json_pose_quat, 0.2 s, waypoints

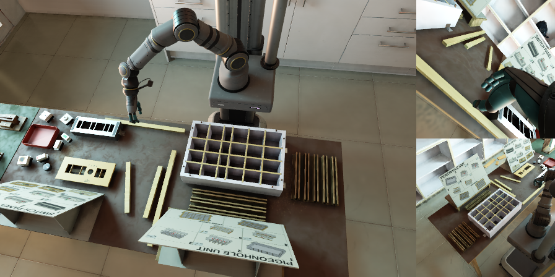R 302 -399 87, 0 0 -100, 100 -3 0, 32, tips 13 17 105, 17 62 105, 3 62 105. Base. Camera 877 96 1079, -45 -15 -88, -17 98 -8
{"arm": {"position": [0.302, -0.399, 0.087], "rotation": [0.002, -0.716, -0.698, -0.002], "gripper": 0.032, "thumb": [0.013, 0.017, 0.105], "index": [0.017, 0.062, 0.105], "middle": [0.003, 0.062, 0.105]}, "base": [0.000, 0.000, 0.000]}

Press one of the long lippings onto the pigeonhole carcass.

{"arm": {"position": [0.301, -0.401, 0.054], "rotation": [-0.001, -0.717, -0.697, 0.000]}, "base": [0.000, 0.000, 0.001]}
